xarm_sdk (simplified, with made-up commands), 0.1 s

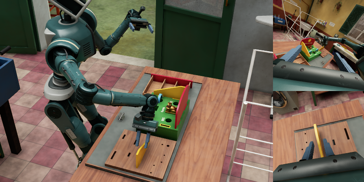R 453 -500 916, -14 -52 -84, -97 26 0, 31. L 411 221 1160, 34 -94 -7, -91 -35 23, 110. Base. Camera 523 -1678 2034, -7 82 -57, 100 8 0
right.set_servo_cartesian([452.8, -500.3, 915.9, 179.9, -32.9, -105.1])
right.set_gripper_position(243)
left.set_servo_cartesian([410.8, 220.5, 1159.8, 106.7, -75.9, 3.8])
left.set_gripper_position(850)
base.move(0.0, 0.0, 0.0)

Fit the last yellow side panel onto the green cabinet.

right.set_servo_cartesian([452.7, -500.2, 895.8, 179.9, -33.4, -105.1])
